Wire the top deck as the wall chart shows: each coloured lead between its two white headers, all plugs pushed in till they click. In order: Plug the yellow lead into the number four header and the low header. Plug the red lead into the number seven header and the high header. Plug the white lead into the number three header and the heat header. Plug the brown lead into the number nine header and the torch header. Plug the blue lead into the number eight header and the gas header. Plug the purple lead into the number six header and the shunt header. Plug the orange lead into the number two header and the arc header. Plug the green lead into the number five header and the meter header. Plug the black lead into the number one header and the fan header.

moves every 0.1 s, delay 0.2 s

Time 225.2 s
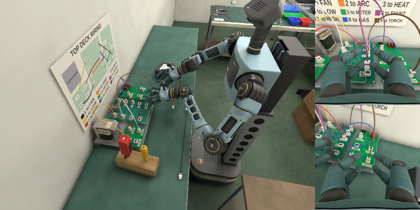C547 R504674464417555503494486599026t519479631i519522632m481520631r481479631e576674528 L481677433405526516516499599021t519517631i519480631m481487630r481511630e566683359

L486502502
hold
hold
hold
hold
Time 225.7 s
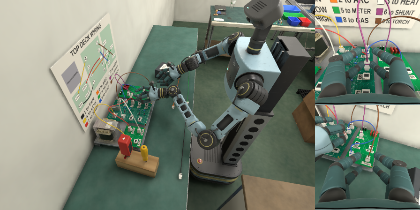C547 R504674464417556502493486599026t519479631i519522632m481520631r481479631e576673528 L471679434405526516516498599021t519517631i519480631m481487630r481511630e563682363

L502505499
L503511499500501501500
L505515499
L505514499499501501500e509506500
L503511500e509507503
L500507500e507507506
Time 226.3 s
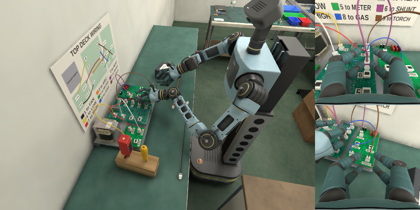C547 R504674464418556502493486599026t519479631i519522632m481520631r481479631e576673528 L472683434405525517517498599021t519517631i519480631m481487630r481511630e566684362

L499505501
L498504501
L499503501
L500502500
L502501499
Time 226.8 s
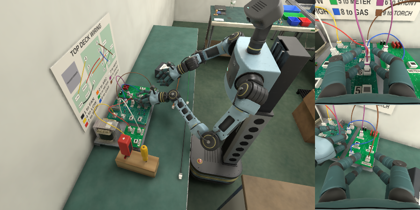C547 R504674464417556502493486599026t519479631i519522632m481520631r481479631e576673528 L472686434405525517517499598021t519517631i519480631m481487630r481511630e568686363

L504501499
L506501499
L506501499
L506501499
L506502499
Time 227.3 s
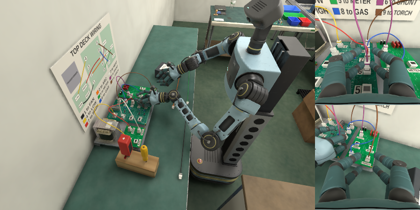C547 R504674464418556502493486599026t519479631i519522632m481520631r481479631e576673528 L472686434405525517517499598021t519517631i519480631m481487630r481511630e569686363

hold
L504503499
hold
hold
hold
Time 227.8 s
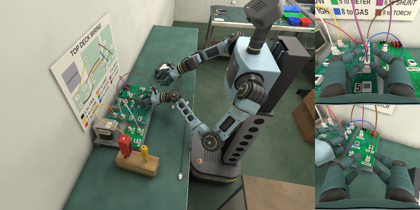C547 R504674464417556502493486599026t519479631i519522632m481520631r481479631e576673528 L473686434405524517517499598021t519517631i519480631m481487630r481511630e569686363

hold
L503505500
L502507500
L502509500
L501510500
R500500500 L501511500
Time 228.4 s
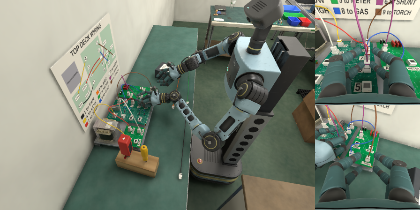C547 R504674464417556502493486599026t519479631i519522632m481520631r481479631e576673528 L473687434404524517517499598021t519517631i519480631m481487630r481511630e570687363

L500510500
hold
hold
L500504499
L500500499
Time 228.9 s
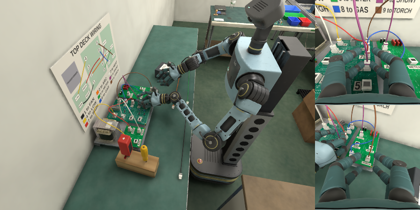C547 R505674464417556502493486599026t519479631i519522632m481520631r481479631e576673528 L474688434404524517517499598021t519517631i519480631m481487630r481511630e570687363

hold
L501500499
hold
hold
Li500503500m500533479r500467478
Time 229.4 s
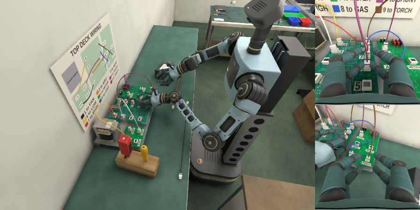C547 R504674464417556502493486599026t519479631i519522632m481520631r481479631e576673528 L474688434405525517518499598021t519517631i519480631m481487630r481511630e570687363

Li500501500m500513495r500488495
Lt500501500i500498500m500499500r500501500
Lt500504500i500495500m500497500r500503500
Lt500505500i500493500m500495500r500504500
L500500500i500498500
Lr500502500
Lt500501500m500497500r500505500
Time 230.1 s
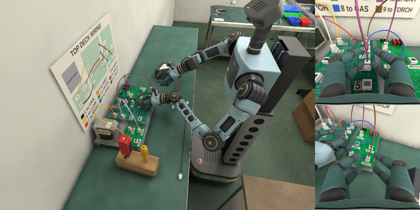C547 R504674464418556502493486599026t519479631i519522632m481520631r481479631e576673528 L474688434405525517517499598028t519521631i519476631m481483631r481515630e570687363

Lm500497500r500505500
Lm500497500r500505500
R502500501 L501499500m500497500
R504499504502497498500 L503496500
R508498509503494495500 L505492500
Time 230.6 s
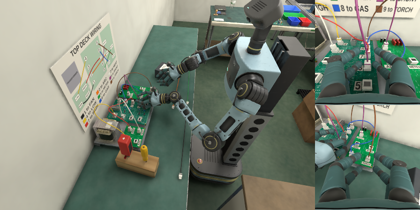C547 R504674464417556502493486599026t519479631i519522632m481520631r481479631e576673528 L473688434405525517517499598029t519522631i519477631m481479631r481521631e570687363

R513496516506489491500 L508487499
R518496523508484488500 L510483499e497496494
R522495528510480485500 L513483498499501499500
R525495531511478483500 L516484498499502499500
R527495532511477482500 L518487497498503499500
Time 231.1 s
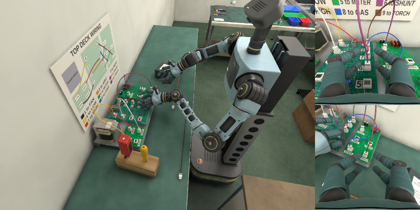C547 R509674470425566495476480595026t519479631i519522632m481520631r481479631e579670537 L476684433405525517518499598029t519522631i519477631m481477631r481522631e569686361

R529495532511477481500i500499500 L519490497497503499500
R530495532511477481500e512478527 L519491497497503498500
R530495532512477482500 L519492497496504497500
R530497534512477482500 L520492497494506496500
R531499536511478482500e516477524 L521492499492509495500
